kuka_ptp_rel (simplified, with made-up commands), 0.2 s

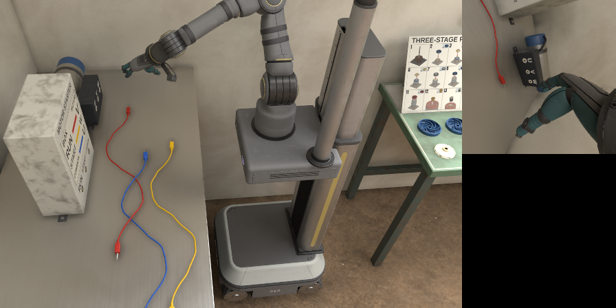R joints 90 33 100 119 -87 57 38, 481 -122 163, 0 -57 -82, 100 0 -1, 81, tips 13 -10 103, 18 89 104, 3 87 105. Torso joints 556. Base. Camera 357 981 943, -11 -68 -73, -99 12 4

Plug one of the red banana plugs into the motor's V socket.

GRIP(64.1)
SET_index({index_x -3.2, index_y 0.0, index_z 0.0})
SET_middle({middle_x 0.5, middle_y -37.0, middle_z -26.1})
